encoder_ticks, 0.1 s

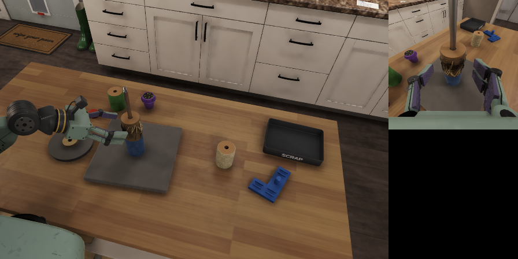R joints -89 87 66 134 63 50 12, 632 -42 160, 47 -73 -50, -84 -54 0, 85. Torso joints 619. Base. Camera 82 -333 806, 67 7 -74, 14 -99 4
1032,3041,2794,3577,2766,2616,2188,85,619,0,0,2048

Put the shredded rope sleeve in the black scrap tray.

1078,3070,2823,3571,2811,2571,2144,73,619,0,0,2048
